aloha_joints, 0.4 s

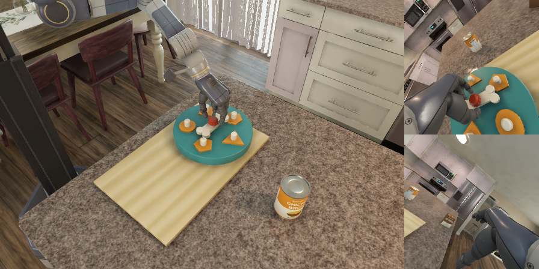R joints -55 19 48 134 4 -69 -16, 484 -101 238, 65 17 -74, 72 19 67, 96, tips 15 -12 123, 21 106 124, 4 106 125, -13 107 122, -28 104 102. L joints 77 85 -96 86 66 -52 34, 534 450 88, -1 0 -100, -96 -28 1, 23, tips 15 -20 124, 15 -74 126, 7 -43 74, -10 -40 65, -21 -39 59. Torso joints 603. Base. Camera 1063 -6 720, -55 43 -71, 62 79 0
[1.335, 1.487, -1.669, 1.509, 1.144, -0.911, 0.602, 0.24, 0.015, -0.020, 0.124, 0.015, -0.074, 0.126, 0.007, -0.043, 0.074, -0.010, -0.040, 0.065, -0.021, -0.039, 0.059, -0.965, 0.325, 0.846, 2.342, 0.068, -1.201, -0.283, 1.00, 0.015, -0.012, 0.123, 0.021, 0.106, 0.124, 0.004, 0.106, 0.125, -0.013, 0.107, 0.122, -0.028, 0.104, 0.102, 0.603, 0.000, 0.000, 0.000]

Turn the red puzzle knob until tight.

[1.116, 1.491, -1.664, 1.481, 0.858, -1.403, 1.515, 0.25, 0.015, -0.020, 0.124, 0.015, -0.074, 0.125, 0.007, -0.043, 0.074, -0.010, -0.041, 0.065, -0.021, -0.039, 0.059, -0.961, 0.337, 0.843, 2.342, 0.065, -1.211, -0.290, 1.00, 0.015, -0.012, 0.123, 0.021, 0.106, 0.124, 0.004, 0.106, 0.125, -0.013, 0.107, 0.122, -0.028, 0.104, 0.102, 0.601, 0.000, 0.000, 0.000]
